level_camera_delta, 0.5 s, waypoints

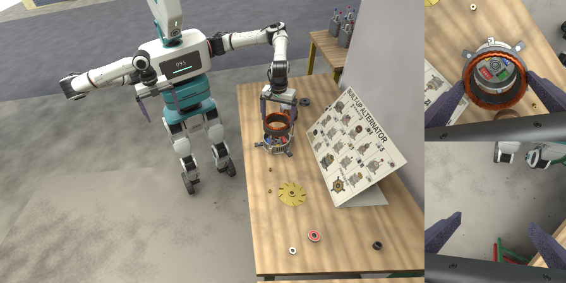R -325 610 811, 0 100 0, 93 0 37, 128. L 183 725 803, 0 100 0, -86 0 52, 119. Base. Camera 887, -12 71 70, 99 16 0

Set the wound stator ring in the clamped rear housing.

R499500500500500500500 L500539501500500500490 B500500500
